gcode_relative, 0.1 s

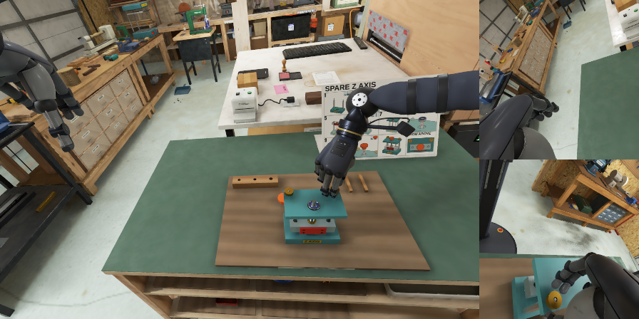R 465 -257 173, 1 0 -100, -34 94 -1, 32, tips 15 24 124, 23 70 125, 7 70 125, -10 40 66, -21 39 60. L 584 221 497, 0 0 -100, -100 0 0, 96, tips 15 12 123, 21 -106 124, 4 -106 125, -13 -107 122, -28 -104 102. Base. Camera 188 97 646, 72 -26 -64, -44 -89 -13

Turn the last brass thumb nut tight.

T1 G91 G1 X-0.1 Y-0.2 Z-0.5 A0.0 B-0.1 C11.5 S31.9
